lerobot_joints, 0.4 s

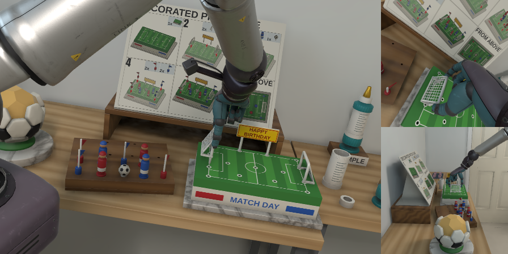R joints 53 50 37 88 3 23 -51, 607 -186 141, -1 4 -100, 96 27 0, 45, tips 15 6 124, 15 86 126, 7 45 62, -10 43 56, -22 41 51. Torso joints 716. Camera -269 -376 540, 88 25 -40, 34 -93 15
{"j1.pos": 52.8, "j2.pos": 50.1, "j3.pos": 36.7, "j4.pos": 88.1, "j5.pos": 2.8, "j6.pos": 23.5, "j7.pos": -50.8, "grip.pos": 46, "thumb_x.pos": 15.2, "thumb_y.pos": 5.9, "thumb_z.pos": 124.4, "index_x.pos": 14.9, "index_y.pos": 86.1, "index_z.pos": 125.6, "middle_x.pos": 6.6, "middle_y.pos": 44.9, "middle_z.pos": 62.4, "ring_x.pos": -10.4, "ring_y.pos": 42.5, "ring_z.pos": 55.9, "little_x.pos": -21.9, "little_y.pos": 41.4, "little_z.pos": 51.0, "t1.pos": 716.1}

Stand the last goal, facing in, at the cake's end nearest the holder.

{"j1.pos": 52.8, "j2.pos": 50.1, "j3.pos": 36.8, "j4.pos": 88.5, "j5.pos": 2.8, "j6.pos": 23.0, "j7.pos": -50.9, "grip.pos": 31, "thumb_x.pos": 16.0, "thumb_y.pos": 18.1, "thumb_z.pos": 124.2, "index_x.pos": 15.6, "index_y.pos": 74.3, "index_z.pos": 125.4, "middle_x.pos": 6.6, "middle_y.pos": 45.0, "middle_z.pos": 62.4, "ring_x.pos": -10.6, "ring_y.pos": 42.8, "ring_z.pos": 55.7, "little_x.pos": -21.4, "little_y.pos": 41.4, "little_z.pos": 50.9, "t1.pos": 716.1}
